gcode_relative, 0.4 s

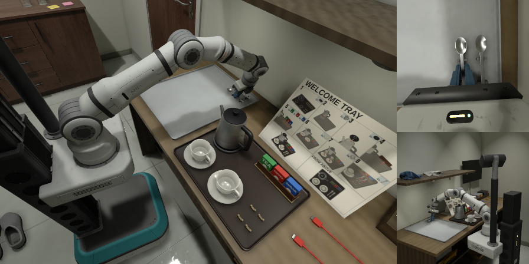R 756 123 20, -6 33 -94, 98 18 0, 9. Base. Camera 200 -547 682, 30 58 -76, 91 -40 6

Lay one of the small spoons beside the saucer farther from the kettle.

G91 G1 X0.3 Y-2.2 Z9.6 A0.0 B0.0 C0.0 S0.0
